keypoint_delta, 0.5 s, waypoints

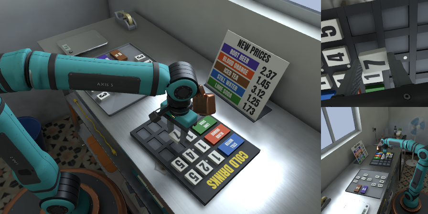R 52 669 548, -1 100 1, -72 -1 70, 43. Camera 730, 0 70 71, 100 0 0

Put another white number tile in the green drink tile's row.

R503509486493499503511500494
